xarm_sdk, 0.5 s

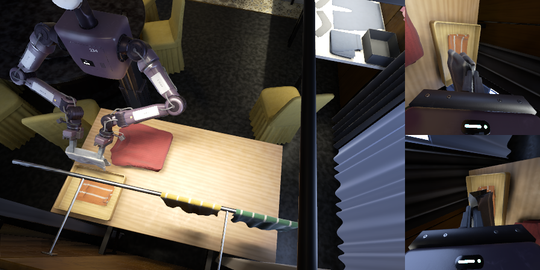R 496 -90 1057, 74 -1 -67, -67 0 -74, 4. L 497 66 1058, 73 -17 -66, 67 0 74, 3. Base. Camera 851 656 2265, -45 -6 -89, -21 98 4
right.set_servo_cartesian([496.5, -89.7, 1057.0, -132.0, -0.4, -90.8])
right.set_gripper_position(32)
left.set_servo_cartesian([497.3, 66.5, 1058.0, 131.5, 6.6, 82.4])
left.set_gripper_position(23)
base.move(0.0, 0.0, 0.0)

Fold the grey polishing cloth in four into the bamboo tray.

right.set_servo_cartesian([496.7, -86.4, 1057.2, -132.0, -0.5, -90.9])
right.set_gripper_position(0)
left.set_servo_cartesian([497.7, 70.1, 1057.7, 131.5, 6.7, 82.3])
left.set_gripper_position(0)
base.move(0.1, -1.6, 0.0)
